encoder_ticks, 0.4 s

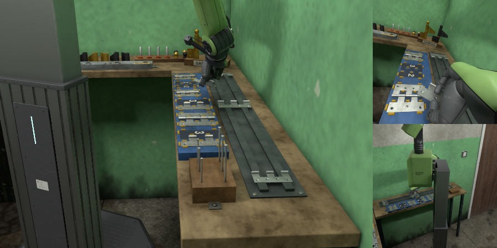R joints -57 54 83 27 64, 158 -419 59, 9 33 -94, 99 1 10, 7, tips 18 31 107, 18 61 109, 6 44 64, -10 42 58. Torso joints 920. Base. Camera -986 -823 406, 86 35 -37, 38 -93 0
1396,2666,2987,2355,2776,7,18,31,107,18,61,109,6,44,64,-10,42,58,920,0,0,2048

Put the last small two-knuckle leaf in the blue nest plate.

1397,2666,2989,2353,2777,0,17,34,105,18,57,106,6,44,64,-10,42,58,920,-58,-6,2187
